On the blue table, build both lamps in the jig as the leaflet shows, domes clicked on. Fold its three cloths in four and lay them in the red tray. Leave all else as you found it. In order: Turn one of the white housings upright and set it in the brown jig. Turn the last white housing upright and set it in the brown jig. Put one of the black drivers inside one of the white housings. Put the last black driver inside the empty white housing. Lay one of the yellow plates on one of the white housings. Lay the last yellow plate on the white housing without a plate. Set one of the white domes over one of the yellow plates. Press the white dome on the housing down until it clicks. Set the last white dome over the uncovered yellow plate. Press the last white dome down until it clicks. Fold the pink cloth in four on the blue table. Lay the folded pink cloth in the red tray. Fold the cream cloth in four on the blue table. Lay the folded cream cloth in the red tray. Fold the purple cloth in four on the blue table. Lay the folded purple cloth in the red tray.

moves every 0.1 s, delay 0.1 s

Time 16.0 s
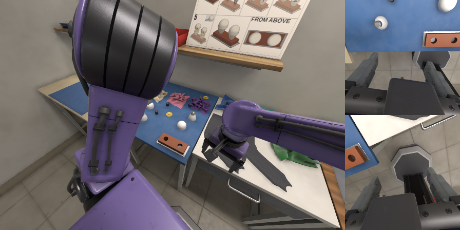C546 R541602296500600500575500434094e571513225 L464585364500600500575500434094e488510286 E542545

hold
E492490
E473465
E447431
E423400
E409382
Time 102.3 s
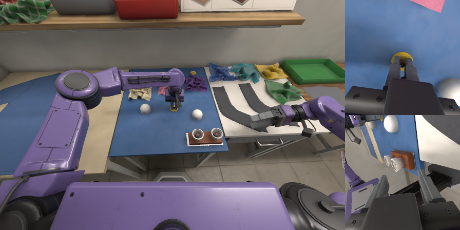C558 R589613313413550499550587500060e634566232 L503639352499600500600501501013e435560309 E500557

L500493499e497501500
L500485498e496496499
L501474496500500499500
L504468492
L513469480
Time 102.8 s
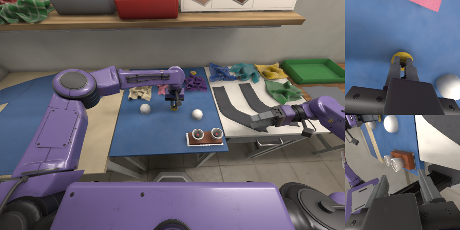C558 R589613313413550499550587500060e634566231 L503633351500600501600500501012e433556309 E500557

L522474467e506480496
L529479457e511482496
L532481455499500500500
L531481455
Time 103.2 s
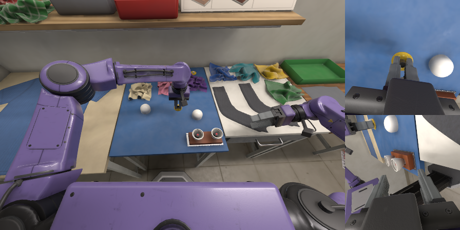C558 R589613313413550499550587500060e634566232 L509625342500600501600500501012e435551308 E500557

L532482456e519482494
L534484457e524485494
L538488460e530490494
L543493464e536493493
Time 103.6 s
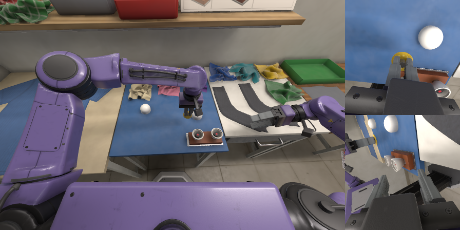C558 R589613313413550499550587500060e634566232 L522618325500600500600500501012e444544305 E500557

L547496467e541497492
L549498469e544501491
L548499470e544503489
L545499473e541505488
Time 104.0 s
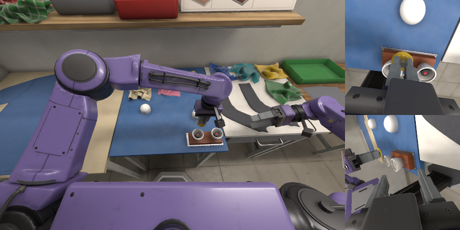C558 R589613313413550499550587500060e634566232 L539616313500600500600500501012e459543302 E500557

L539501476
L527504484
L515508490
L505507497
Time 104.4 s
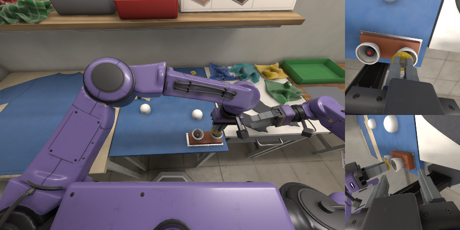C558 R589613313413550499550587500060e634566232 L551617306500600500600500501012e469544299 E500557

L501504499
hold
L500500500
hold
L500501500
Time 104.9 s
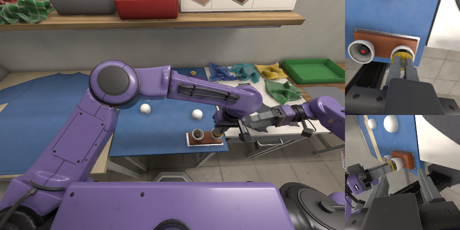C558 R589613313413550499550587500060e634566232 L552619305500600500600500501012e470545298 E500557

L500505501
L500510501500501500500
L500509501
hold
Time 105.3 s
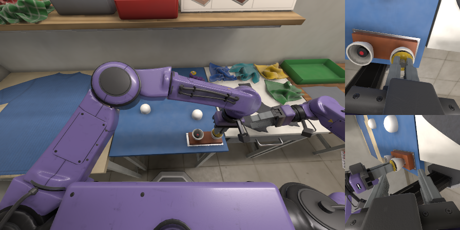C558 R589613313413550499550587500060e634566232 L552621305500600500600500500012e471546298 E500557

hold
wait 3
L499501500
L499502500501499500500
L499503500
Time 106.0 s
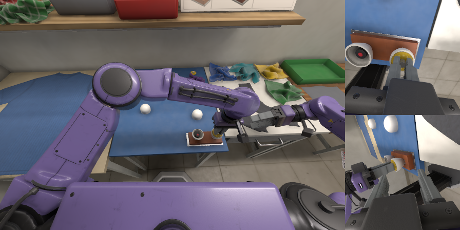C558 R589613313413550499550587500060e634566232 L552621305500600500600500500012e471547298 E500557

L500503500
L500504500
L500504500
L500504500
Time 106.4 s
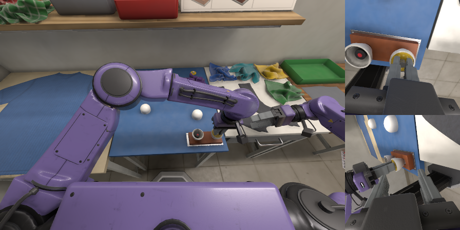C558 R589613313413550499550587500060e634566232 L552623305500600501600500501012e471547298 E500557

hold
L500504500
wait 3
L499501500
L499500500500500501511
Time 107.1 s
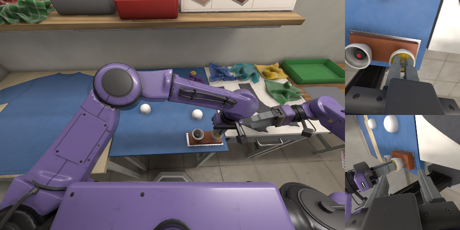C558 R589613313413550500550587500060e634566232 L552623306500600501600500501013e471547298 E500557

hold
hold
L500500500
hold
hold
